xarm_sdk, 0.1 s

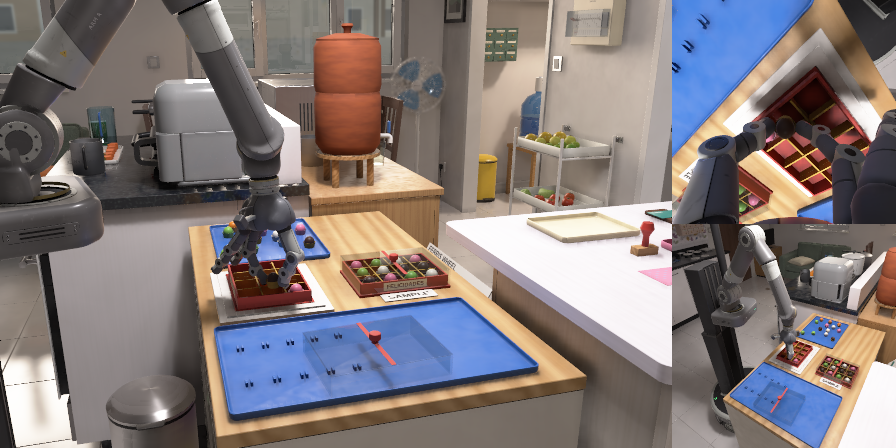R 472 -110 69, 3 -6 -100, -50 86 -7, 26, tips 0 -24 176, 30 125 157, 0 26 177, -30 125 157. Base. Camera -8 -1214 535, 47 83 -29, 87 -50 -1
arm.set_servo_cartesian([472.2, -110.4, 68.6, -175.9, -0.2, -149.8])
arm.set_gripper_position(147)
arm.move_thumb(0.0, -24.0, 176.2)
arm.move_index(30.3, 124.6, 157.1)
arm.move_middle(0.0, 25.7, 177.4)
arm.move_ring(-30.3, 124.6, 157.1)
base.move(0.0, 0.0, 0.0)

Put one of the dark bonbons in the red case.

arm.set_servo_cartesian([473.4, -110.4, 60.5, -175.6, 0.2, -149.8])
arm.set_gripper_position(65)
arm.move_thumb(0.0, -20.2, 174.8)
arm.move_index(30.3, 124.8, 156.6)
arm.move_middle(0.0, 19.7, 175.7)
arm.move_ring(-30.3, 124.8, 156.6)
